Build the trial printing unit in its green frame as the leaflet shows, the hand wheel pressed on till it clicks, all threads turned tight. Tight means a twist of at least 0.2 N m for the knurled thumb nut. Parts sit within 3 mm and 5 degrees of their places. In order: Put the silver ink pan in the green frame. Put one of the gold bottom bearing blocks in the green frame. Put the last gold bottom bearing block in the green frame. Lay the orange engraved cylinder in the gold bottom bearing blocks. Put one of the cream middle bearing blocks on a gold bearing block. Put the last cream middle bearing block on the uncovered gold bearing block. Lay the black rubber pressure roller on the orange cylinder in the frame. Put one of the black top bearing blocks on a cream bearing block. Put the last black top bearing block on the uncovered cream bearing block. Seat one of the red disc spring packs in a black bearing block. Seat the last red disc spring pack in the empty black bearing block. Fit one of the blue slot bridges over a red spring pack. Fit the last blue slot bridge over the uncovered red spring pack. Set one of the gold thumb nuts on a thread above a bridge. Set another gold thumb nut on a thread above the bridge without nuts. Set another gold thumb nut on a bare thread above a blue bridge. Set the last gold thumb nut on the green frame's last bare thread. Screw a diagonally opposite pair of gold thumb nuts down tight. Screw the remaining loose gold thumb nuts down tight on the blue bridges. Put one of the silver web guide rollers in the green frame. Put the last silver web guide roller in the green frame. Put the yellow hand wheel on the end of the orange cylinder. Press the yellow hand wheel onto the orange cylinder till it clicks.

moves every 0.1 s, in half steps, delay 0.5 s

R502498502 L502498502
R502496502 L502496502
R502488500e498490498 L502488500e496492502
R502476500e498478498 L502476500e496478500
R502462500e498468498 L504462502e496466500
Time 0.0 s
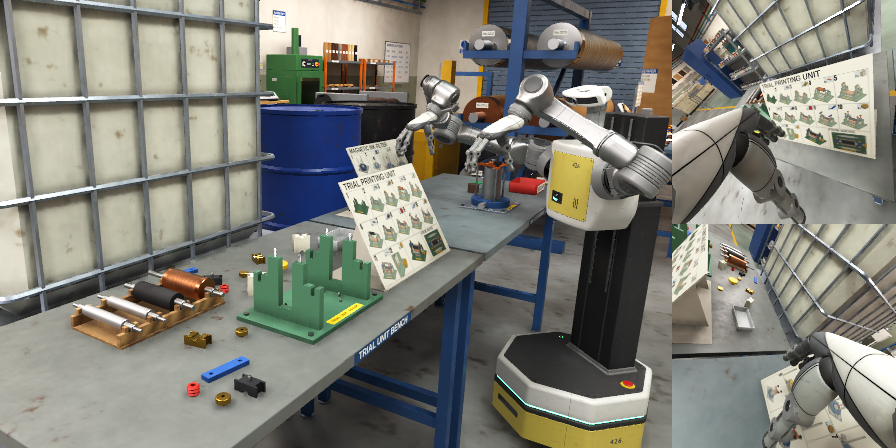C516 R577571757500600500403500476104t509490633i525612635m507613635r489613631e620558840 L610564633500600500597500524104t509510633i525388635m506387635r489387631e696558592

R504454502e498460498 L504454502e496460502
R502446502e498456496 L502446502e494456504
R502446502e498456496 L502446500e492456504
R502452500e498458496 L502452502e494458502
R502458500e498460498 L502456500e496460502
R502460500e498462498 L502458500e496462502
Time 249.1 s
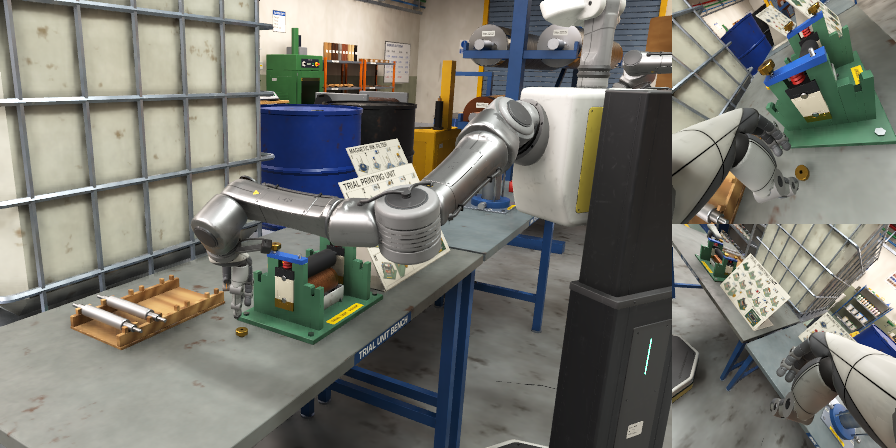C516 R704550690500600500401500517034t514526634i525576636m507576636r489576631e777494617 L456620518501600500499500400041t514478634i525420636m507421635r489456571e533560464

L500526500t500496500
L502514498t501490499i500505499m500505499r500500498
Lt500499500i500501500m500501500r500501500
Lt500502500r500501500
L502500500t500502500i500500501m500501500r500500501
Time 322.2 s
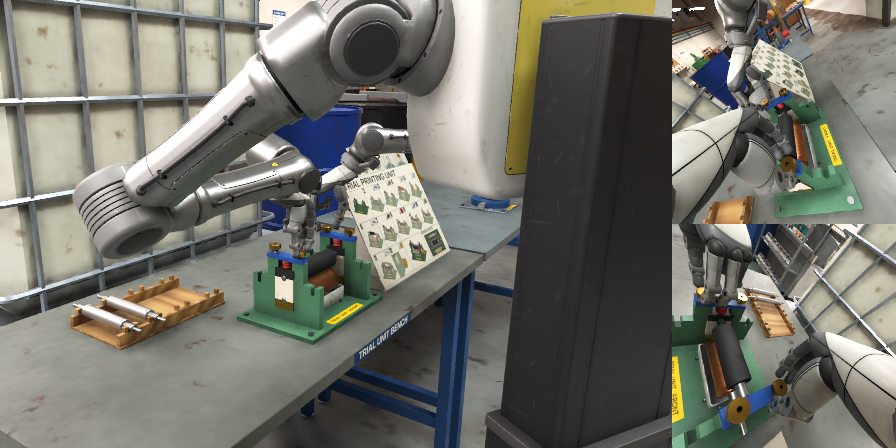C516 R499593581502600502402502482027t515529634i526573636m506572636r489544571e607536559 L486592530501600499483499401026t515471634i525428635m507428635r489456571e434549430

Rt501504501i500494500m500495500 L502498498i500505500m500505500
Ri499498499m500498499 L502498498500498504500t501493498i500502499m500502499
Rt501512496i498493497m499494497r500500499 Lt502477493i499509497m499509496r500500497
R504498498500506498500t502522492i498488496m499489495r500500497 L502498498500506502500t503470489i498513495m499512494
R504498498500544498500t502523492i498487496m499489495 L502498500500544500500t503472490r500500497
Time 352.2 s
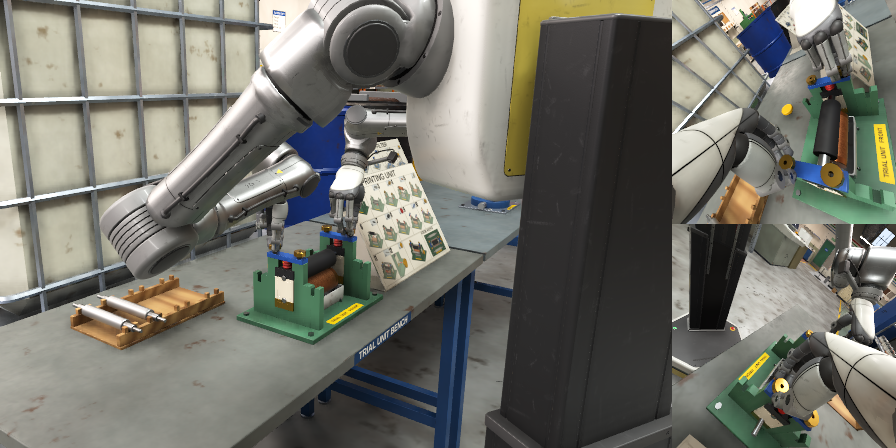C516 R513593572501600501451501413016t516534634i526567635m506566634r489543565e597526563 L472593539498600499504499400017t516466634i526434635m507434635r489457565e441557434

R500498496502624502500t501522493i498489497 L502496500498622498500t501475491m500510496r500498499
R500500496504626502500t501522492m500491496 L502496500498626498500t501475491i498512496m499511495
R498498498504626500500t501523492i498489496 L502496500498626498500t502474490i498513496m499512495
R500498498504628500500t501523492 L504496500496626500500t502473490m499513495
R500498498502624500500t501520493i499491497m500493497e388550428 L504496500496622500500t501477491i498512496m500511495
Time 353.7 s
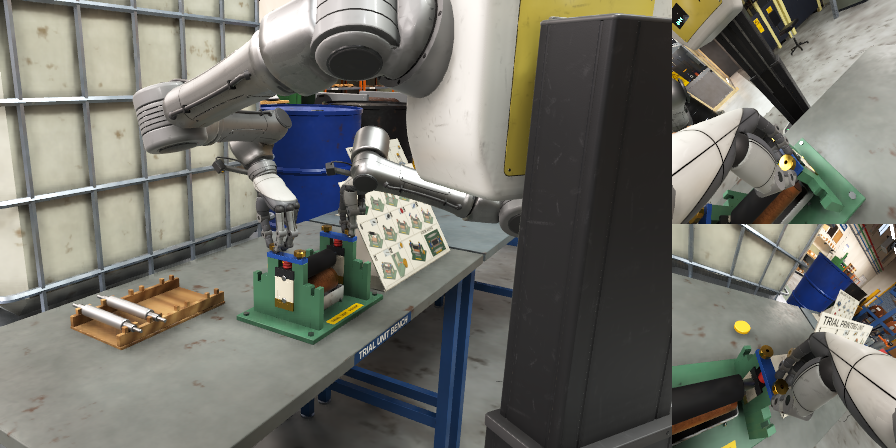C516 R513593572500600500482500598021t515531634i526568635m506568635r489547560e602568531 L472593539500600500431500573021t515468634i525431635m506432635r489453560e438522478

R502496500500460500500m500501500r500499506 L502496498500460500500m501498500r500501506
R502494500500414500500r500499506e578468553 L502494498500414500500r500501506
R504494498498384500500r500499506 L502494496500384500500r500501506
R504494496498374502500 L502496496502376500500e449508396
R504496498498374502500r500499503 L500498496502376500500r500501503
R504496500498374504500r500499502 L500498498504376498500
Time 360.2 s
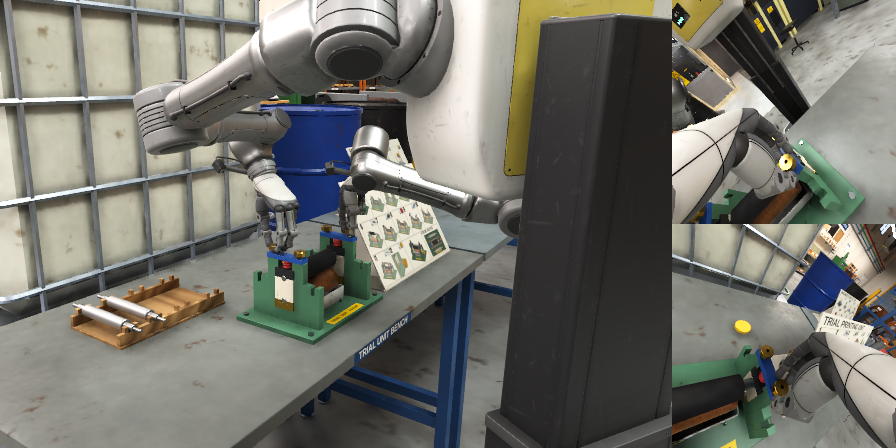C516 R513593572500600499482501598026t515529634i526571635m506571635r489546560e601568530 L472593539500600500431500572025t515470634i526429635m507430635r489453560e438522479

R504496498498374502500 L500498498502374500500i500500501r500502503e456508390
R502494500496374504500 L500498496504374498500r500501503
R504496500496376504500 L502498496504378498500e485538395
R504494502496380504500r500500501e466398565 L504498496504382498500e513578404
R502494502496380502500 L506498498504380498500
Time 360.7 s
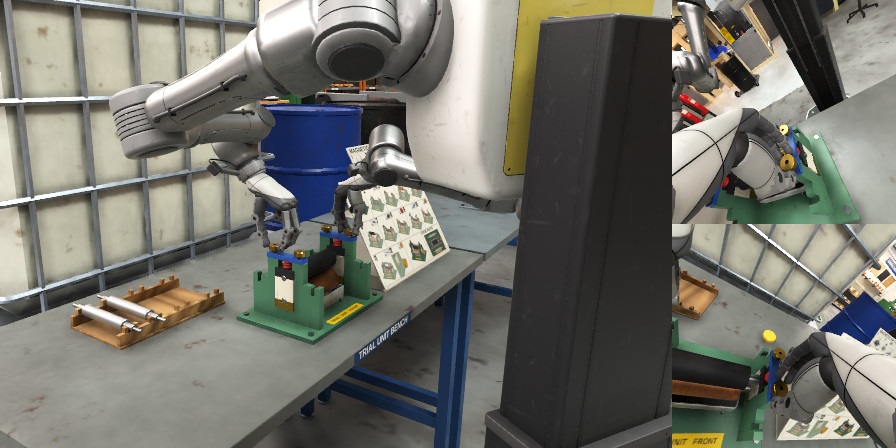C516 R513592572502600500434501575027t515529634i526572635m507572635r489544569e615562539 L472592539499600499404499527024t515469634i526429635m506430635r489453561e431523467

R500494500496376502500 L506498498506376500500i500499499r500501502
R498494498496374502500 L504498498506376502500r500501503
R498494496496374500500 L504500500504374502500i500499500r500501503
R500496496498374498500 L504500500502374502500r500500503
R502500496498378498500i500498500m500499500 L504502498502380504500t500501500m500501500r500501503
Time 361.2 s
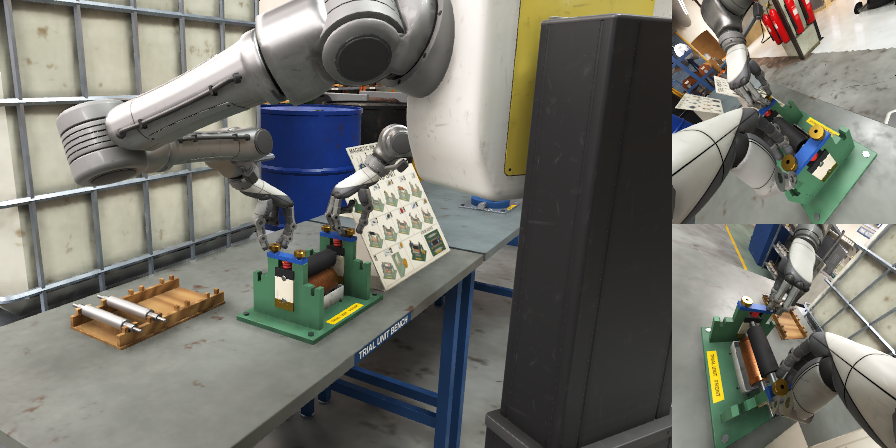C516 R513593572502600501403502475027t515529634i525572635m507572635r490543571e621537559 L472592539499600498431497427026t515470634i526429636m506428635r489455565e424531441

R502498496498418498500t500503501i500495500m500495500 L504502498502418504500i500503500m500504500
Ri500495500 L506500498500464504500i500505500
R502496496500492498500t501504500i500495500m500495500 Lt500501500i500505500m500504500r500500501
Rt501505500i500500499 Lt500498500i500501500m500501500
Rt501512497i499494498m499495498r500500499 Lt501484497i499507498m500506498r500499498
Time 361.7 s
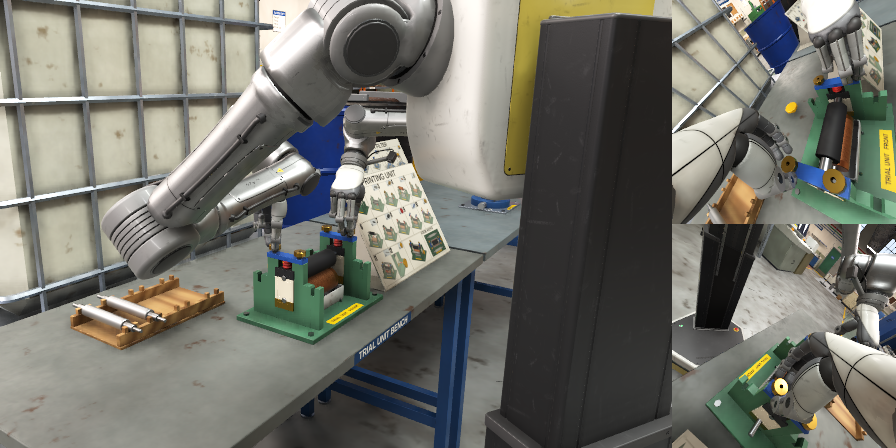C516 R513593572499600501478501402027t515529634i525572636m507572635r490543572e593525562 L472592539501600499533499406027t515471634i526428635m506428635r489456569e444560435

Rt502524492i498488496m499490495r500500497 L502498500t503469490i498514495m500513494r500500497
Rt503530488i498484495m499486493 Lt505458480i496521491m499519490r500500497
R502498498500506500500t503528489m500487494r500500497 L502496500500506500500t505460481m499517491r500500497
R502498498502546500500t503527490r500500497 L502496500500544500500t505461482i497520492m499517492r500500497
R504498498502592500500t502526490r500500497e593524525 L500498500500590500500t504463483m500516493r500500497
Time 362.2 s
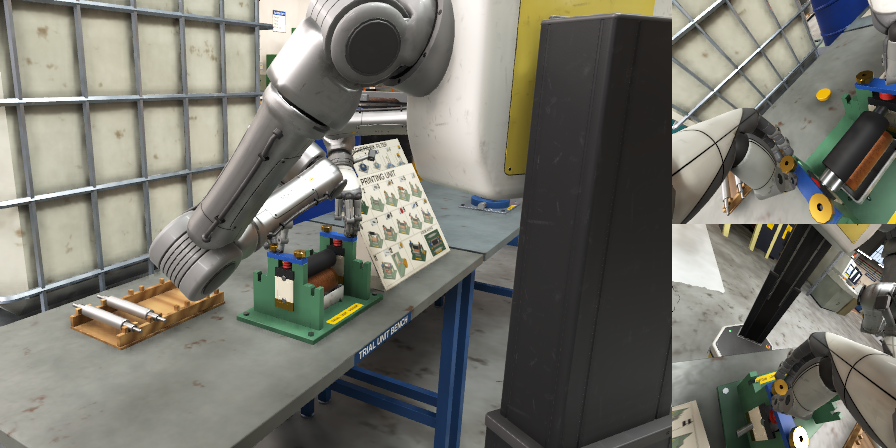C516 R513593572500600499515499401021t515531635i526568636m507567636r490543572e580523559 L472593539500600500564500424023t515472634i526432636m506432635r489457571e455567441

R504498498500618500500t502524491i497486495m499489495r500500497 L502498500500618500500t504465485i498518493m500514494r500500497
R504498498500624502500t502523492i497488496m499490496r500500497 L502496500500624500500t503469488i496514495m499513495r500499497
R504498498500624502500t502522493i498489497m499491497r500501497 L502496500500624498500t502474490i496512496m499511495r500499497
R506498498500622502500t502520493i498490497m500492497r500501497 L502498498500620496500t501478493i498510497m500509497r500499497
R504498498500618504500t501520494 L500498498500616496500t501480494i499510497m501507497
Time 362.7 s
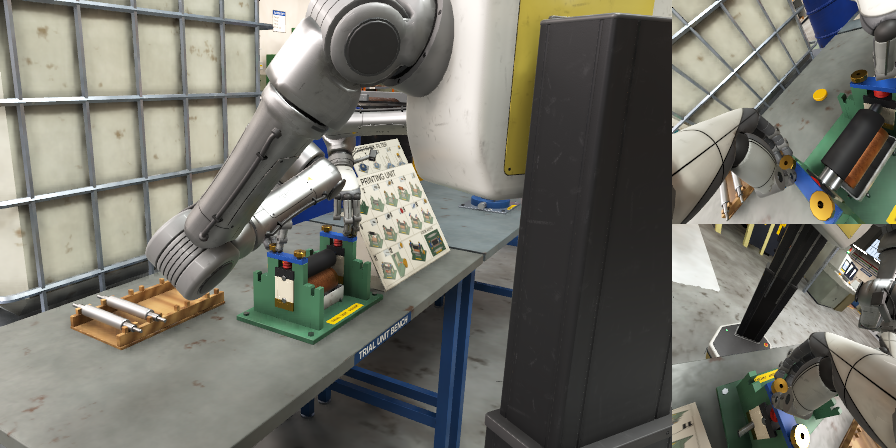C516 R513593572500600500503500400016t516534634i526567635m507566635r490543568e584524560 L472593539500600499555500417016t516467634i525434635m506435634r489456567e452566439

R504500496500616504500t501518494m500492497r500501498 L498498500500614496500t501481494r500499498
R502498496502616504500t501517495i498490497 L498498498498616496500t501482494i498509497r500498499
R502498496502620502500t501517495r499501499 L500496498498620498500t501482494i498510497
R500500496502624502500t501517495i498491497r499502499 L502496498498624498500t501480493i497512496m499509496
R500500496504626500500t501517495 L502498498498624498500t501477492i497514495m499511495
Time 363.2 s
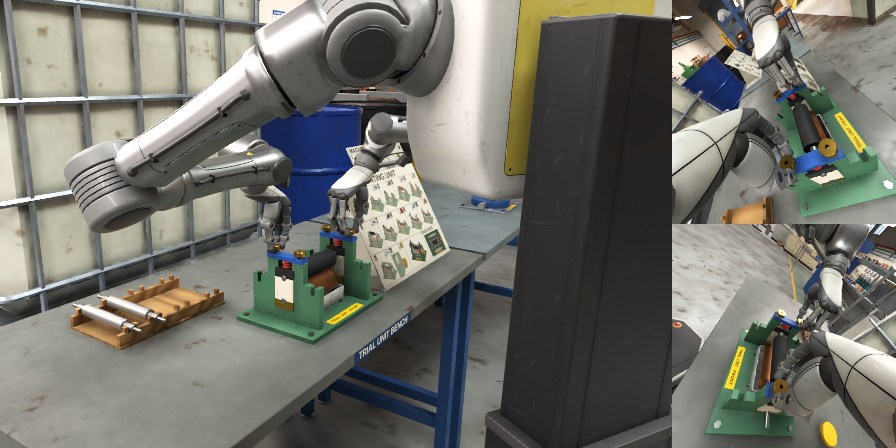C516 R513593572503600500414502449017t516533634i526567636m507566635r490544563e615532562 L472593539498600499455498411017t516467634i525434635m506435634r489456562e428539436

R500498496504626498500t501517495m500493497 L502496498498624500500t501475491i497515495m499512495
R500498496504628498500t501516495 L500496498498626500500t501476491
R500498496504596498500t500508498i499496499m500497499 L500496500496596502500t500488497i499507498m500506498
R500498496502548498500t500501500i500501500m499500500 L500496500496548502500t500501500i500499500m501500500
R500498496502514498500t500499500m500501500
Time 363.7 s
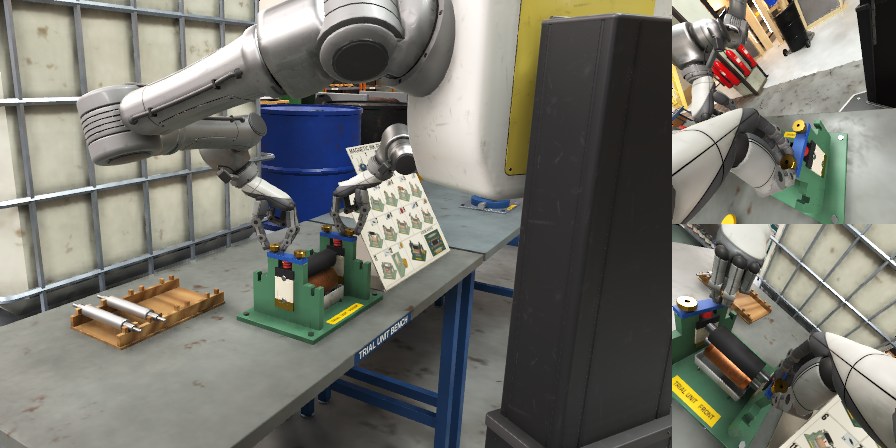C516 R513593572500600498413501549017t516533634i526567636m507566635r489546561e622552549 L472593539499600501400499494017t516467634i526433636m507434635r489453560e426523458

Ri500501500 Lt500501500i500499500m500499500
Ri500501500m500501500 Lt500501500
Rt500499500i500501500m500501500 Lt500501500i500499500m500499500
Rt499496500i500504500m500504500 Lt500502500i500498500m500498499
Lt500501500
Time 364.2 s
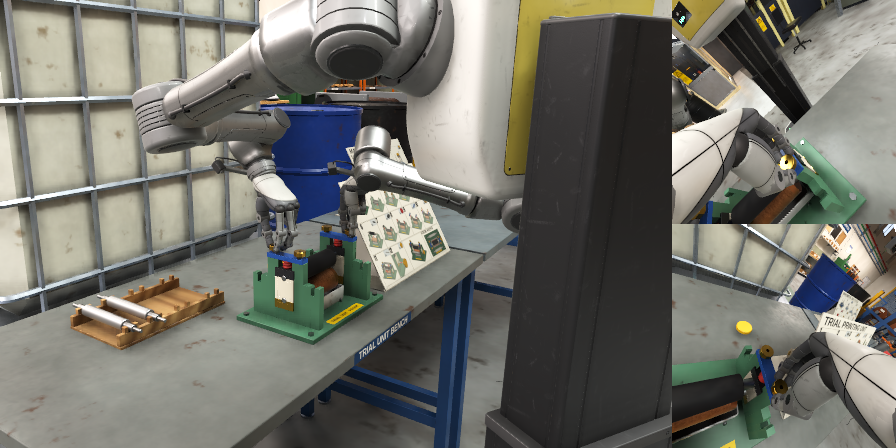C516 R513593572499600499481501598019t515532635i526567636m507567635r489547560e603566533 L472593539500600500430500572018t516467634i526432636m506434635r489453560e438522478

Rt500498500r500499501
Rt500501500r500498505
R502496500500468500500r501497507 L504496498500470500500
R502494500500420500500i499500500r501497507e572468552 L504494498502422500500
R504494500500388500500r500499506 L502494496502388500500i500499500m500499500r500501503e449508414
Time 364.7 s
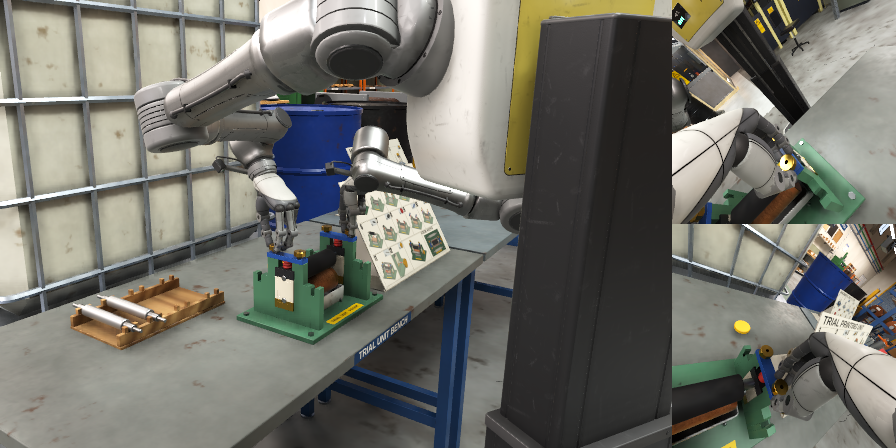C516 R513593572500600500482500598024t515530635i526570636m507570636r489547560e602566533 L472593539500600500431500572023t515469634i526429636m506431635r489453560e438522479

R504494498498376502500r500500504 L500496496502378500500r500502505
R504494498498374502500 L500498496502376498500m500499501r500502506
R504494500498374504500 L500498498502374498500m500499501r500501506
R504496500496378504500r500500501 L502498498504378498500t500501501r500501505
R502494502496384504500 L506496498506384498500r500501504e507574400
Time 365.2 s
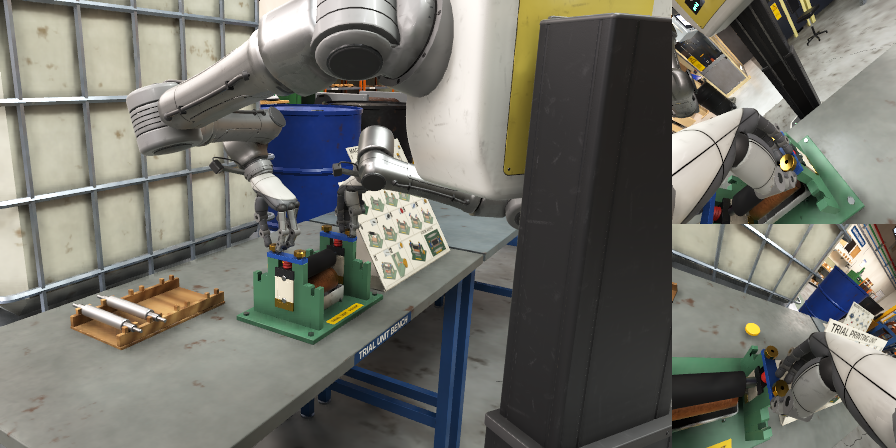C516 R513593572501600500458501591028t515528635i526572636m507572636r489544567e609564537 L472592539499600500416499554025t515470634i526428636m506430634r489453560e435523474

R502494504496386502500e444414548 L508498496506386498500e539620407
R500494502496382502500 L504500496504382498500e562632428
R500492498496380502500 L502498498504380500500r500500501
R500492498496378500500 L504498500504378502500
R500494498496374500500 L504498500504376502500
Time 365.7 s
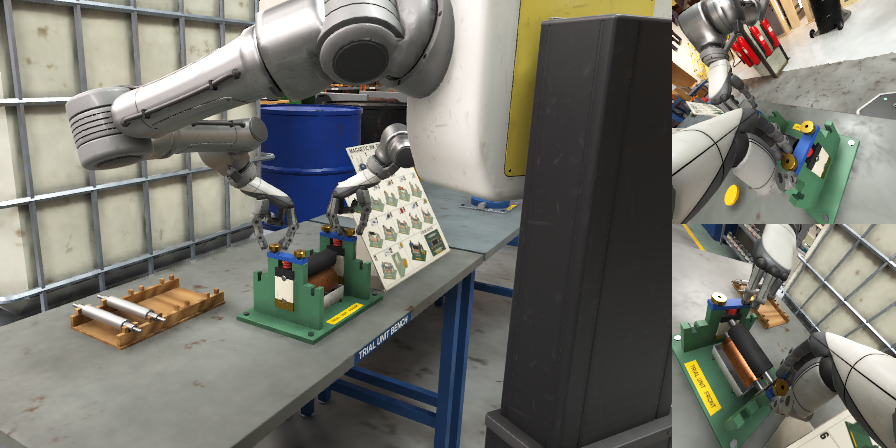C516 R513593571502600501400502504028t515529635i525572636m507572636r489544571e624541557 L471592539498600498413497450026t515470634i526427636m506428635r489456569e423524448

R500498496498374498500 L504502500502374504500
R500500496498392498500t501504500i500496500m500497500 L504502498502392504500t500498500i499505500m501503500
R500498496500438498500t501506500i500494500m500495500 L506500498500438504500i499507500m501505500
R502496498500478498500t501506500i500494500m500495500 L506498498500478504500
Rt500504499i500498499m500498499 Lt501495499i500502499m500501500
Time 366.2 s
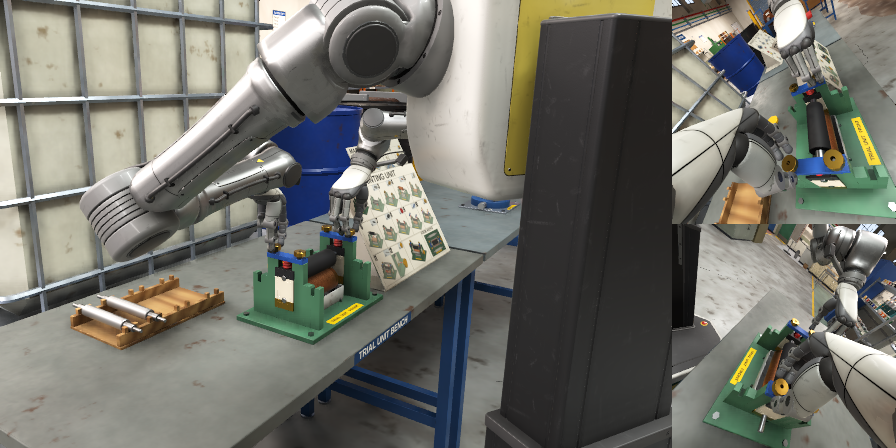C516 R513593572500600501446501416027t515529635i525572636m507572636r489544571e604526564 L472592539501600499498499400027t515471635i526427636m506428635r489457571e438554433

Rt502518494i499492497m499493497r500500498 Lt501486496i500505498m499503498r500500498
Rt503529488i498486495m499488494r500500497 Lt502479493i499509496m499507496r500500497
R504498498502518498500t503529489r500500497 L502498500500520500500t502477492i498511496m499509495r500500497
R504498496502564500500t503529489i498484495m500488495r500500497e563512520 L502498500500564500500t503472490i498514495m500510496r500500497
R504496496500604500500t503529489r500500497 L502496500500604500500t504466486i497516494m500512495r500500497
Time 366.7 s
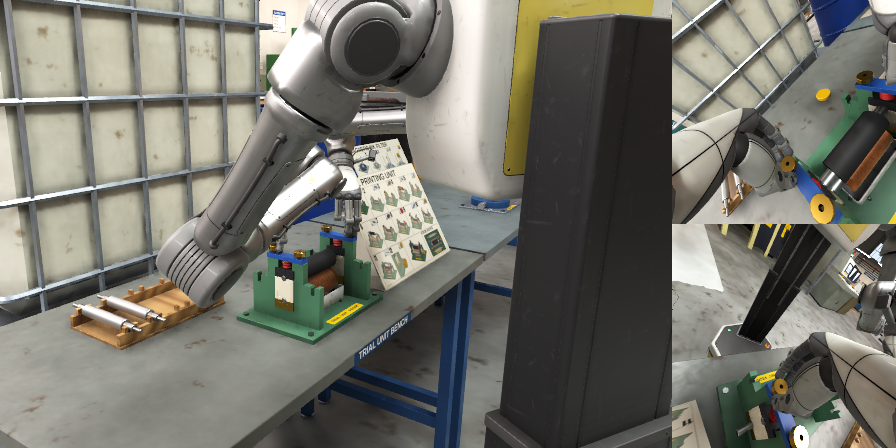C516 R513593572499600499514499401021t515531635i526569636m507568636r489544571e581522560 L472593539500600500564500424022t515471635i525433636m507432635r489457571e458570440

R506496498500624502500t503528489i497485495m500491496r500500497 L502496500500622500500t504463484i497518493m500512495r500500497
R506498498500626502500t502526490i497487495m499493497r500500497e636530512 L502496500500624498500t504464484r500500497
R506498498500624502500t502524492i497488496m499494498r500501497 L502496500500622498500t503466486i497517494m499511495r500499497
R506498496498620504500t502521493i497489496m500495498r500501497e607542485 L502496498500618496500t503469488i498516494m499509496r500499497
R504498494500620504500t502520493r500501497e587576461 L502496498500618496500t502471489i498515494r500499497e448390566
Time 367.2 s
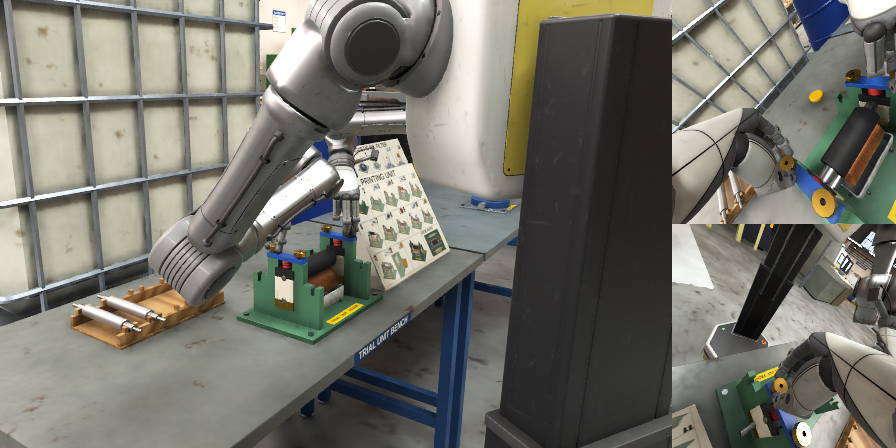C516 R512593572501600501497501400016t516534634i526568635m506565634r489544568e586523561 L472593539499600500549500413017t516468634i525434635m506435633r489457568e453567437

R504498494500620504500t501520493 L500496500498618496500t502474491i498514495m500507497
R502498494502622504500t501519494r500501498e524610429 L500496500498620498500t501476491r500499498
R500498494502624504500t501521493i498487496m500493497 L502496500498624498500t501478492m501507497
R498496494504626502500t502523492i498486496m500492497r500502499 L502496498498624498500t501479492i497514495r499498499
R498496496504628500500t502523492 L502496498498626498500t501478492
